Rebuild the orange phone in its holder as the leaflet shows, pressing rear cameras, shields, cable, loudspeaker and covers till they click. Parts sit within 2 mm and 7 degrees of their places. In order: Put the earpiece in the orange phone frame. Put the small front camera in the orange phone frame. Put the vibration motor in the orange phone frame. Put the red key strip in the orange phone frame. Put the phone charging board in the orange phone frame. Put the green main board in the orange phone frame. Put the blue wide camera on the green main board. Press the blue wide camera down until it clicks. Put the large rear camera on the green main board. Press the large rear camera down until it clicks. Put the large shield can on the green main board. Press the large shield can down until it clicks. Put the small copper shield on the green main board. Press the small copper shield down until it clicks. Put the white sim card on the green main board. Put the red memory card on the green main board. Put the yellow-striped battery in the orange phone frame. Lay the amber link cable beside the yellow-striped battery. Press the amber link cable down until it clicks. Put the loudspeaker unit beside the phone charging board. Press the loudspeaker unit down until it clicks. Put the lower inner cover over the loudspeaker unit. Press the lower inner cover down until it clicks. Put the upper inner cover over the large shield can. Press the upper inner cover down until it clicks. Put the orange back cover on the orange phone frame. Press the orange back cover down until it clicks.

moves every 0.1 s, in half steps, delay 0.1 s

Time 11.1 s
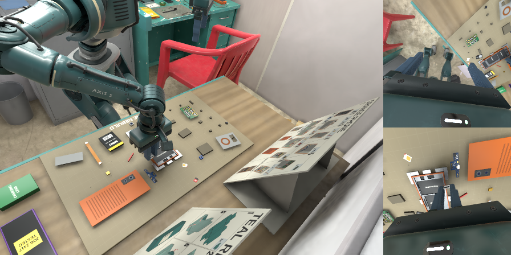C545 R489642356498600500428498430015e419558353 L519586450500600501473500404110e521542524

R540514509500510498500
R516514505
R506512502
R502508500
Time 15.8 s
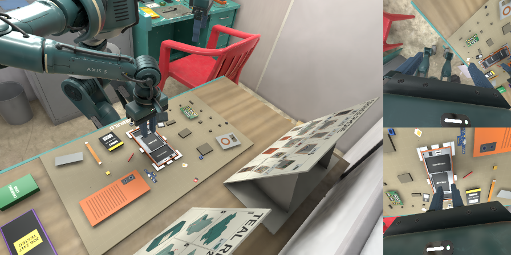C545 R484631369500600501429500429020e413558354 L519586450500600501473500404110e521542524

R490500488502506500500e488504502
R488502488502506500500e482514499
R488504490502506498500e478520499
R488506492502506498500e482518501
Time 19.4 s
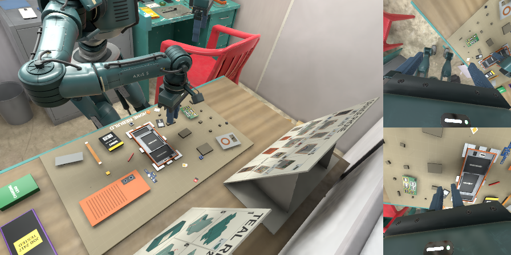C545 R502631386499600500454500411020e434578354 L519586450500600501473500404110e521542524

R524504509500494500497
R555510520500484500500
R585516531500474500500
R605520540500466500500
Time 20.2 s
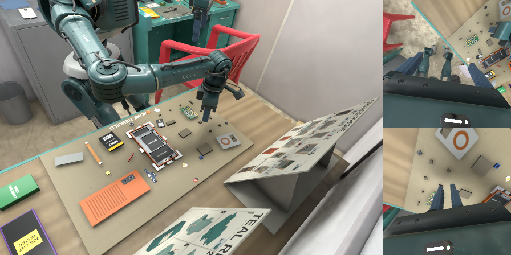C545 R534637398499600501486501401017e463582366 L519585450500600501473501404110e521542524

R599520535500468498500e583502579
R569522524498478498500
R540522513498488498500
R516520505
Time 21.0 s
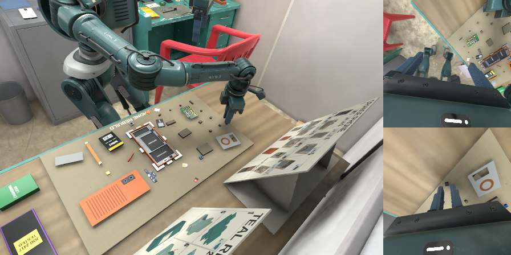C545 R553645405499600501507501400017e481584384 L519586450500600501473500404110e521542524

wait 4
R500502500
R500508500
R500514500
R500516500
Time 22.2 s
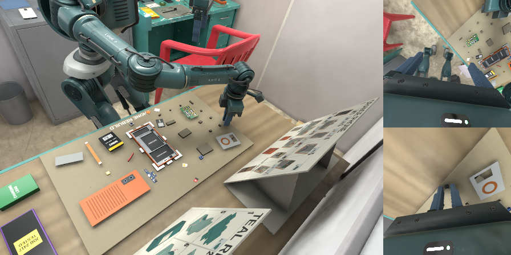C545 R553649405499600501507501400017e481586384 L519586450500600501473500404110e521542524

hold
hold
R500500500500500500483
hold
hold
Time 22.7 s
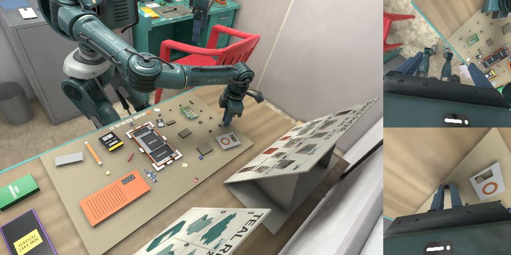C545 R553649405499600501507501400012e481586384 L519586450500600501473500404110e521542524

hold
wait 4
R500486500
R498474500
R494470496500504500500
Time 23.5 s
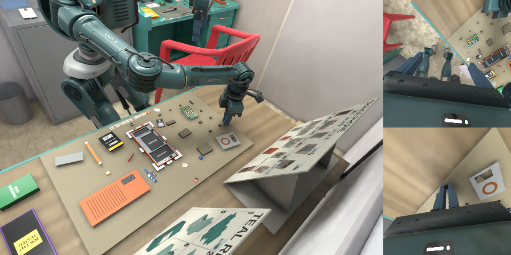C545 R553648405499600501508501400008e481586384 L519586450500600501473500404110e521542524

R482478485500510502500
R461486467500520502500
R440492446500532500500
R418498429500544500500
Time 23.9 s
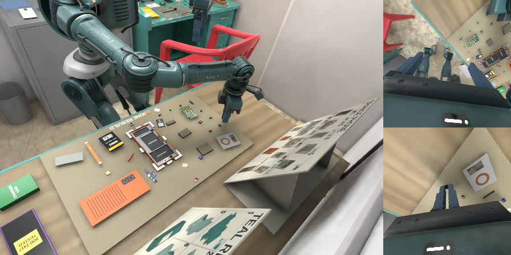C545 R547643400499600500497500400008e474584376 L520586450500600500473500404110e521542524

R405500419502550500500e407494423
R399500413502554502500
R399502413500554502500
R399502415500554502500
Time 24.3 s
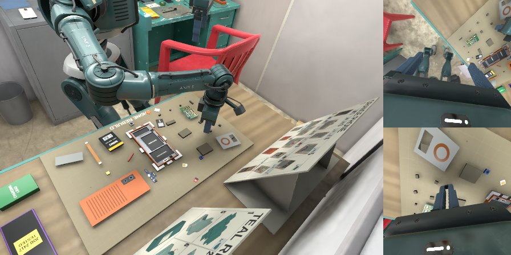C545 R530642385499600501465500406008e458583363 L519586450500600500473500404110e521542524

R401502417500552500500
R411502423500548500500
R426504435500540500500
R453508458500526502500
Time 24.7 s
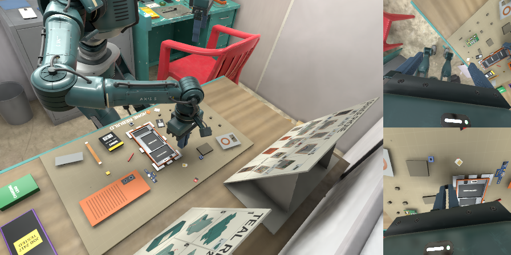C545 R509643368500600500433500426008e436581355 L519586450500600500473500404110e521542524

R477514479500514502500
R492514492
R496512496
hold
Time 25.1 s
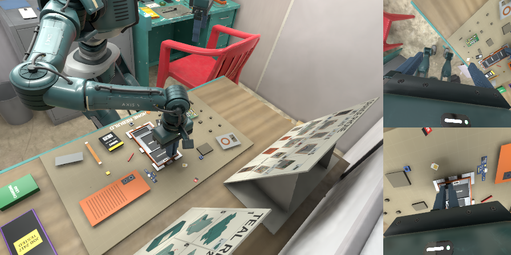C545 R503645362499600500424500435008e429580353 L519586450500600500473500404110e521542524

R500502500
hold
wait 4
R500502500500498500500
R498504500500496500500
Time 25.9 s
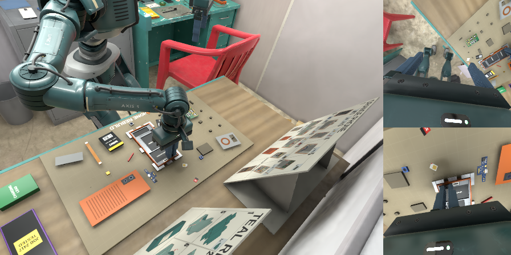C545 R502646361499600500424499435008e429580353 L519586450500600501473500404110e521542524

R498508500
R498508500
R500506500
hold
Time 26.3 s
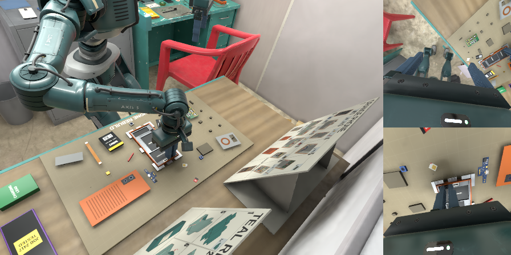C545 R502647361499600500425500434008e429581353 L519586450500600501473500404110e521542524

R500502500
hold
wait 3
R500500500500500500510
R500500500502500500505
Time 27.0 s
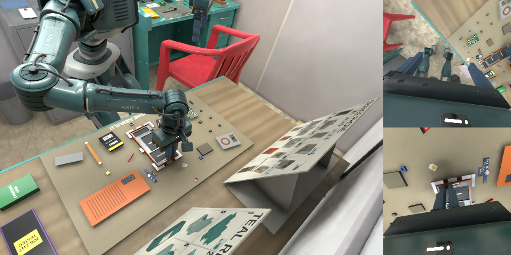C545 R502647361499600500425499434008e429581353 L519586450500600501473500404110e521542524

hold
hold
hold
hold
R500490500
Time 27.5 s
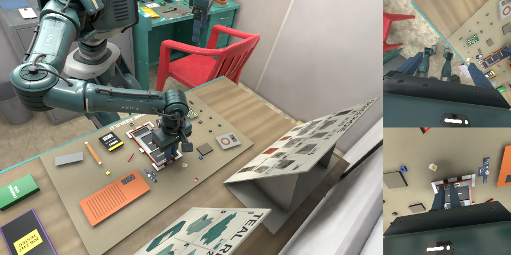C545 R502647361499600501425500434013e429581354 L519586450500600501473500404110e521542524

R498482500
R494480498500494498500
R486484494500486498506
R466488485500466500500
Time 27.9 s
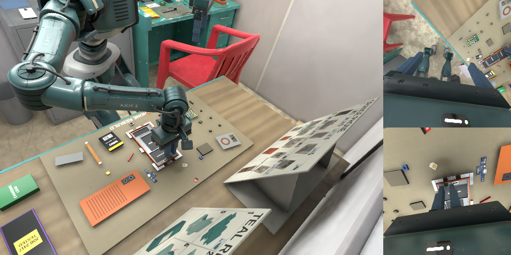C545 R502645361499600501426500433013e428580353 L519586450500600501473500404110e521542524

R447494478500444500500
R427498470500426500500
R415500463500414500500
R409500461500410500500
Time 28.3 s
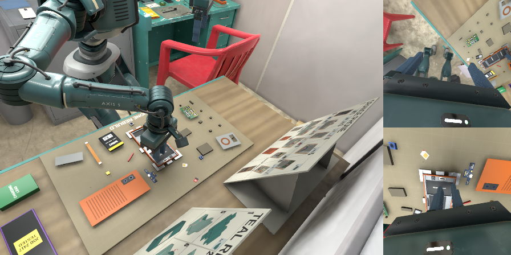C545 R491643357499600501456501410019e417576353 L519586450500600501473500404110e521542524

R409500463500408498500
R409500463500406498500
R411502463500408500500e429470520
R421504467500418500500e437478522
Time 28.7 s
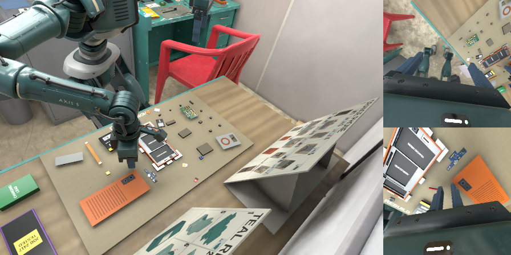C545 R472643348500600501521501402019e399568355 L519586450500600500473500404110e521542524

R437506472500432500500
R457514481500454500500
R476520489500476500500
R490518496
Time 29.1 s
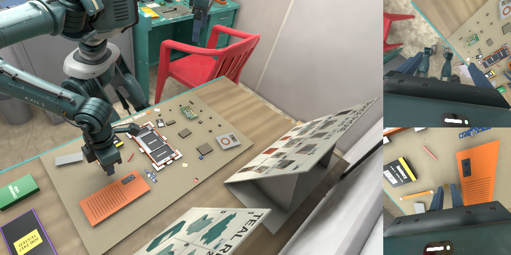C545 R458644343499600501565501424019e389564359 L519585450500600500473500404110e521542524

R498514500
R500508500
hold
hold
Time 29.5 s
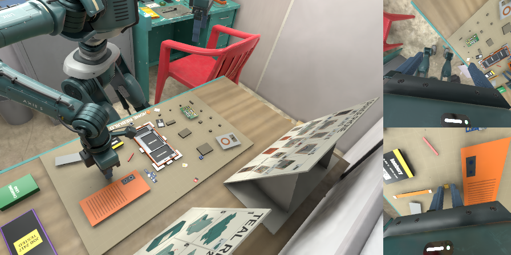C545 R457647342499600501568501426019e389564359 L519586450500600501473500404110e521542524

hold
R500500500500498500500
hold
hold
R498500502
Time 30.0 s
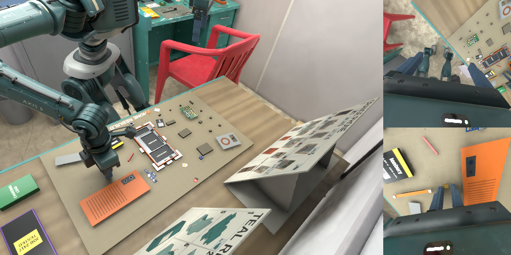C545 R457647342499600501568501427019e389564359 L519586450500600501473500404110e521542524

R496500502498500502500
R498502500
R500504500
R500506500
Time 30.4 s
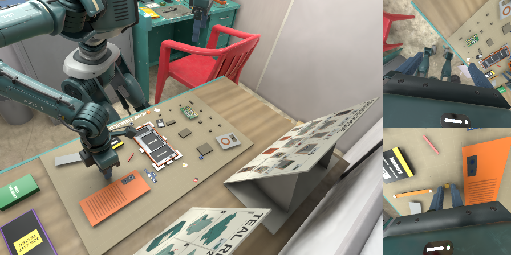C545 R457647342499600500568501427019e389564359 L519586450500600501473500404110e521542524

R500506500
hold
hold
hold
R500500500500500500481
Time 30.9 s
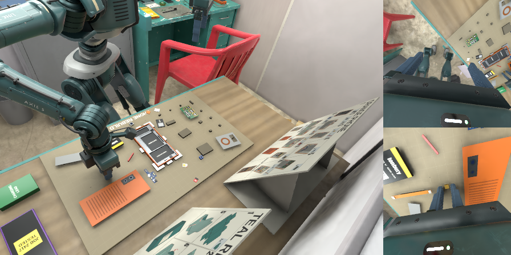C545 R456648342498600500568501427019e390564359 L519586450500600501473500404110e521542524

hold
hold
hold
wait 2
R500486500
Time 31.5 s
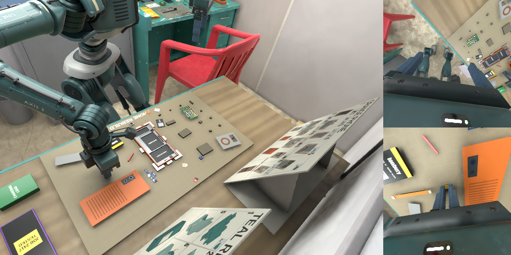C545 R456648342498600500568501427009e390564359 L519586450500600501473500404110e521542524

R500474502
R504472508
R511478520
R530484545500502500500
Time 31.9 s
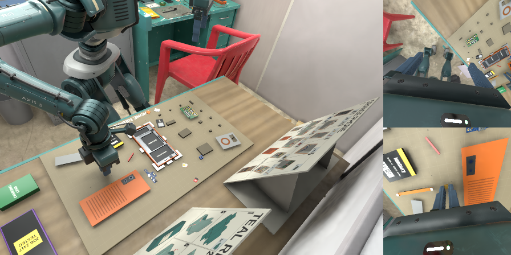C545 R457644343499600500568501427009e389564359 L519586450500600501473500404110e521542524

R546492574
R557496592500502500500
R563500600502502500500
R565500602502502500500
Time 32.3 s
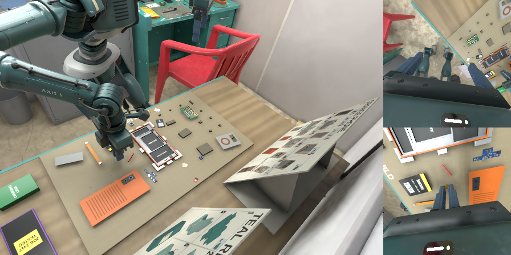C545 R467642359499600500567501426009e397568356 L519586450500600501473500404110e521542524

R563502600500502500500
R559502594500502500500
R553504586
R536508557500502500500
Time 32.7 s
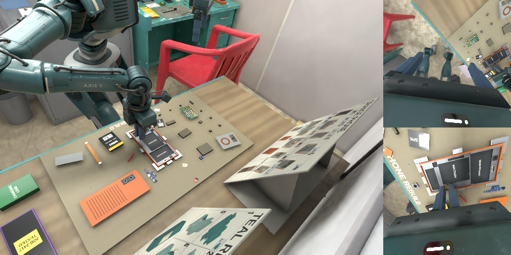C545 R479642378499600500566501425009e410574353 L519586450500600501473501404110e521542524

R519512533
R508514512
R502512504
hold
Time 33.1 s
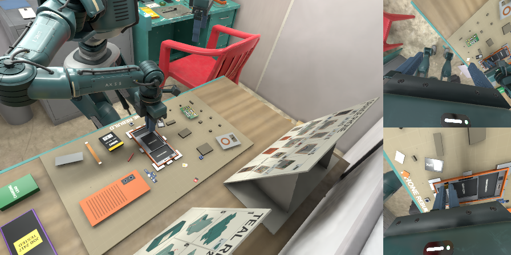C545 R484645386499600500565501424009e418578353 L519586450500600501473500404110e521542524

hold
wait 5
R500502498
R500506498
R500508500
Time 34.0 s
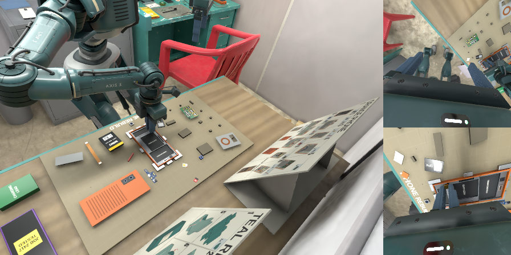C545 R484645386499600500565501424009e418578353 L519586450500600501473500404110e521542524

R502506502
R502504500
R500504500
hold
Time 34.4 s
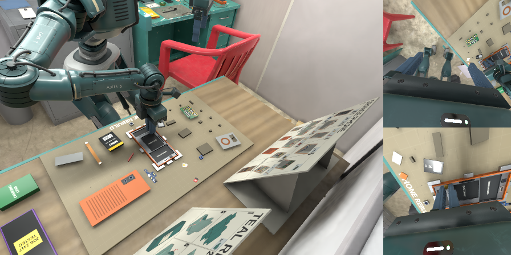C545 R484647386499600500565501424009e419579353 L519586450500600501473500404110e521542524

hold
hold
hold
hold
R500500500500502500510
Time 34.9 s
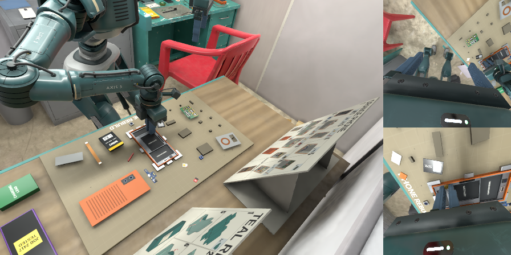C545 R484647386499600500565501424009e419579353 L519586450500600501473500404110e521542524

R500500500500502500505
hold
hold
hold
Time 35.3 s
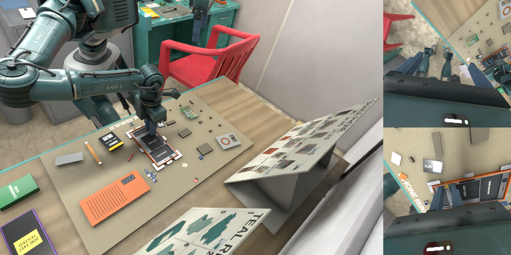C545 R484647387499600500565501424019e419579353 L519586450500600501473500404110e521542524

hold
hold
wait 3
R500490500
R500480498
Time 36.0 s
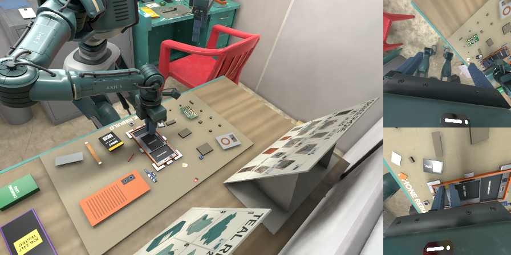C545 R484647387499600500565501424014e419579353 L519586450500600501473500404110e521542524

R496478492500508498500
R491482482500520500529
R477488459500544500500
R468494439500564500500
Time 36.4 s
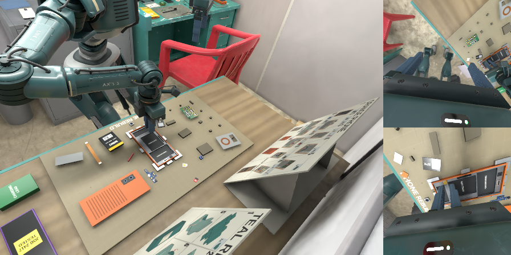C545 R483643385499600500559501420014e416577353 L519586450500600501473500404110e521542524

R462498429500578500500
R463500425500582500500
R463502425500580500500
R464506431500574500500
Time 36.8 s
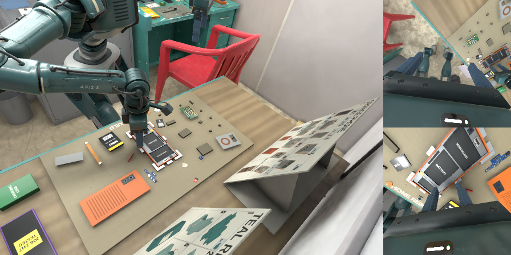C545 R475642368499600500503500400043e402570355 L519586450500600500473500404110e521542524

R474512451500554500500
R485516471500530500500
R494516488500512500500
R498512496500504500500
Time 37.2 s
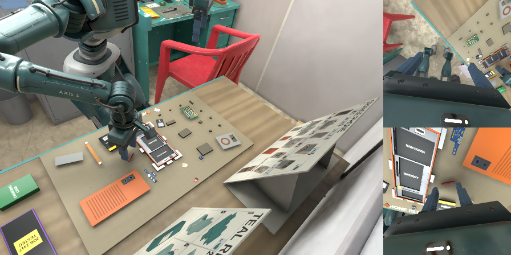C545 R470644360499600501470500405043e398568356 L519586450500600500473500404110e521542524

R500508500
hold
hold
hold
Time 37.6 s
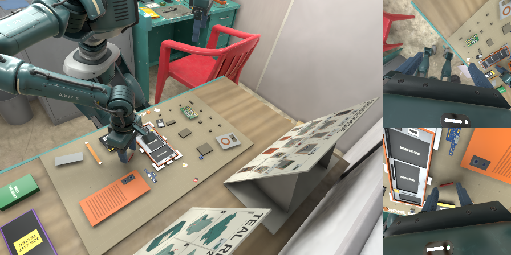C545 R470646359499600501468500405043e399568355 L519586450500600501473500404110e521542524

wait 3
R500504500
R498508500
R498510500
R500508500
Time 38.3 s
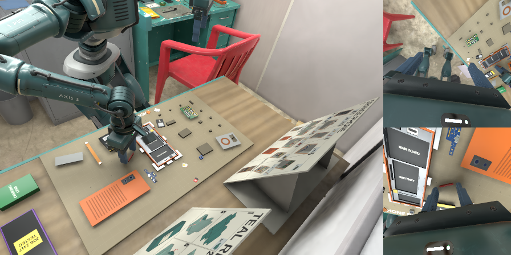C545 R470647359499600501469500405043e399568355 L519586450500600501473500404110e521542524

R500506502
hold
R500500500
hold
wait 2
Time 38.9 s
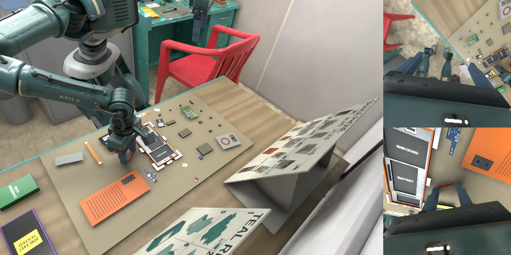C545 R470648359499600501468500405043e399568355 L519586450500600501473500404110e521542524

R500500500500500500460
R500500500500500500460
R500500500500500500462
hold
hold
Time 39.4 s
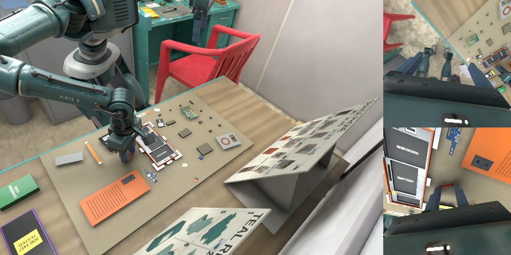C545 R470648359499600501468500405033e399568355 L519586450500600501473500404110e521542524

hold
R500486500
R502474502500498500500
R506472506500492500500
R514478512500480502500
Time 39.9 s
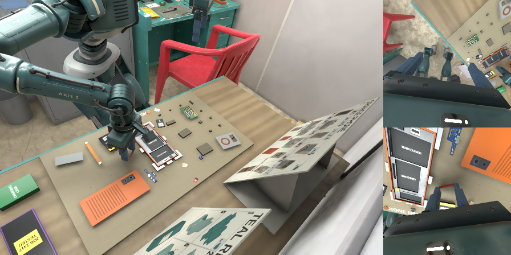C545 R470644360499600501471500404033e399568356 L519586450500600501473500404110e521542524

R533486527500456500500
R551492540500436500500
R558496548500424500500
R560500550500420500500e568530488
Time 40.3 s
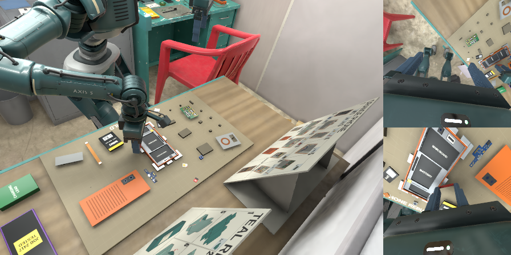C545 R478642366499600500505500400033e404571354 L519586450500600501473500404110e521542524

R560502550500420500500e570524492
R556504546500426498500
R539510533500446498500
R523512519500468498500
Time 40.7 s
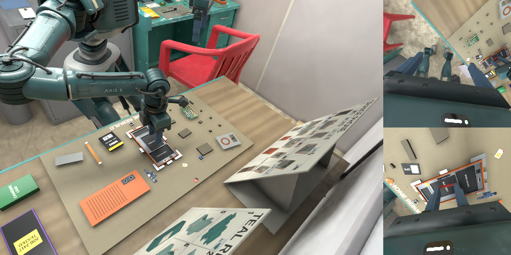C545 R490643376499600500557501418033e418576353 L519586450500600501473500404110e521542524

R510512508500486500500
R504510502
R500506500
hold
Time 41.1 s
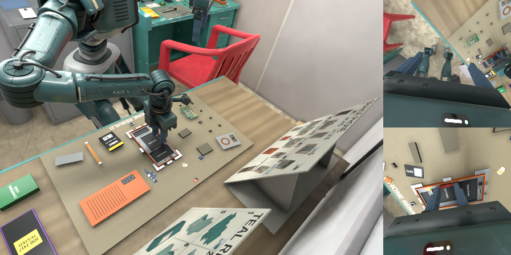C545 R492645378499600500565501424033e422578353 L519586450500600501473500404110e521542524

hold
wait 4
R500504498500498500500
R500506498502498498500
R500508500
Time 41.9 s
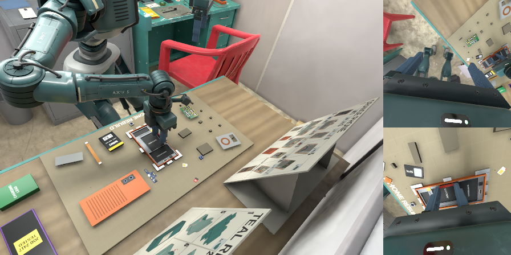C545 R492646377499600500565501424033e422578353 L519586450500600501473500404110e521542524

R500508500
R500506500
R500504500
hold
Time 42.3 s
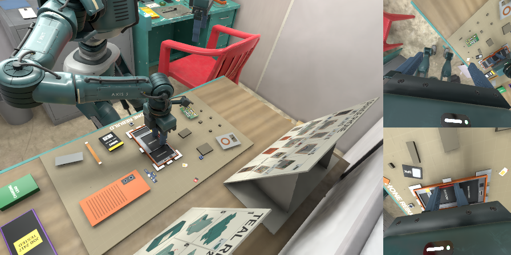C545 R492647377500600501565501424033e422579353 L519586450500600501473500404110e521542524

hold
R500502500
hold
hold
R500500500500500500510
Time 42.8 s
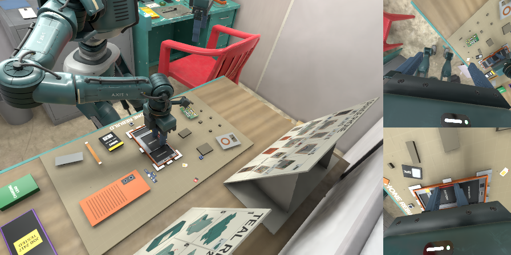C545 R492647377500600501565501424033e422579353 L519586450500600501473500404110e521542524

R500500500500500500503
hold
hold
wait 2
R500490498
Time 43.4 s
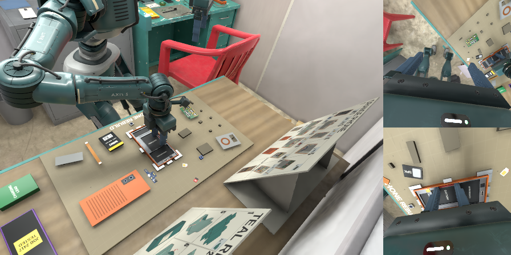C545 R492647378500600501565501424036e422579353 L519586450500600501473500404110e521542524

R500480496
R499476484
R497482464500500500481
R494488430
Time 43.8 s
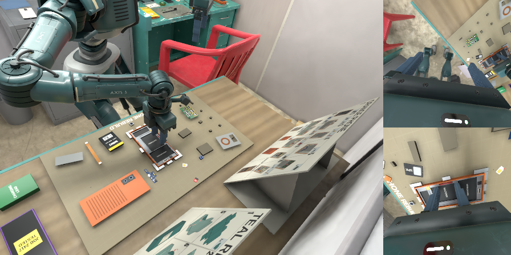C545 R492644375500600501565501424036e420577353 L519586450500600500473500404110e521542524

R491494402498500502500
R488500388
R488502390
R491508416500502500500
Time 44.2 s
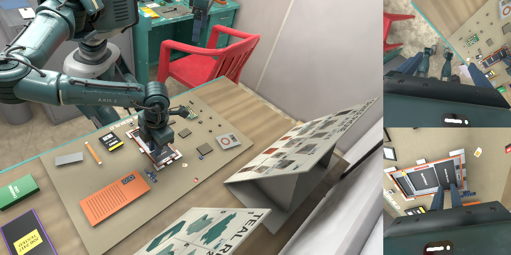C545 R490643357499600500565501424017e416576353 L519586450500600500473500404110e521542524

R494512446
R499512476
R500508494
R500504500
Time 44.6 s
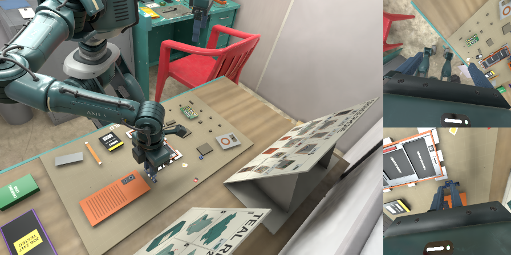C545 R489644344499600501565501424017e416576353 L519586450500600501473500404110e521542524

hold
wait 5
R500504500
R500508500
R502514500
